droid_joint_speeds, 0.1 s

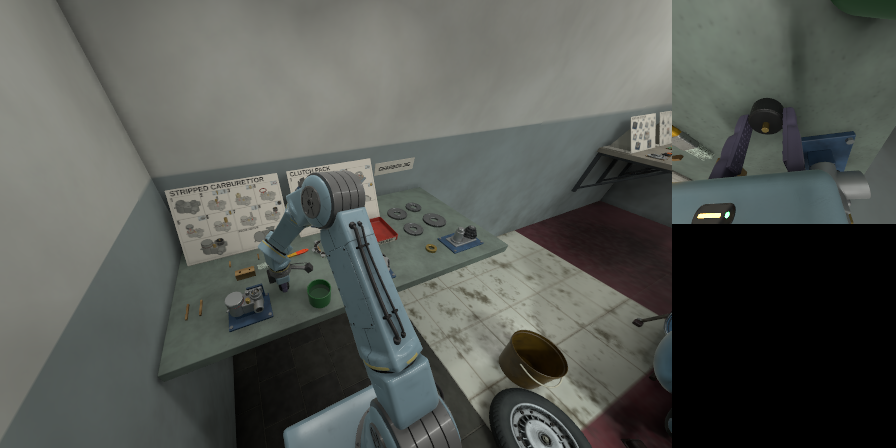R joints -1 42 19 106 -33 41 -67, 546 129 821, 1 0 -100, -100 -1 -1, 36. Torso joints 465. Camera 21 151 1468, 74 -31 -60, -38 -92 0

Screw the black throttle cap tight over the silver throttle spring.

[0.00, 0.00, 0.00, 0.00, 0.00, 0.00, 0.00, 0.63, 0.000]
